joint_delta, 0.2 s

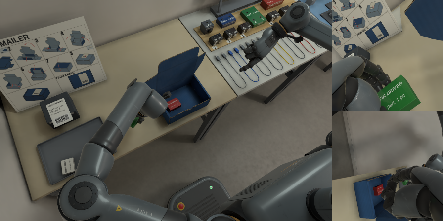R joints 48 90 -56 87 -37 74 48, 536 -303 1084, 44 24 -87, -49 87 0, 0, tips 35 77 94, 30 110 120, 6 40 65, -13 37 59. L joints 82 67 -87 103 -120 75 -97, 556 205 966, -13 8 -99, -90 -43 8, 44, tips 17 -16 124, 26 -77 125, 6 -76 125, -13 -42 57. Torso joints 700. Base. Camera 213 315 1791, 34 -26 -90, -49 -87 7

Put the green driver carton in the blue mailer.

Rt500500500i500500500m500500500r500500500 L511443511503503509495485t502481497i499510499m500510498r500501501 B500500500
